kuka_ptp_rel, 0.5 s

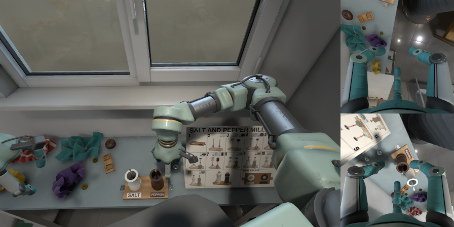R joints 80 35 -95 128 -137 105 143, 365 -123 215, 0 0 -100, -15 99 0, 63, tips 0 -40 147, 34 20 147, -34 20 146. L joints 131 50 -126 130 -97 86 -112, 373 239 380, 1 0 -100, -92 -40 0, 60, tips 0 38 147, 33 -19 147, -33 -19 146. Torso joints 491. Base. Head -21 44. Camera 102 -29 751, 67 -26 -70, -36 -93 0

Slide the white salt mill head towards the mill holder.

L: GRIP(59.8)
SET_base({forward -1.5, left 34.4, turn_left -16.06})
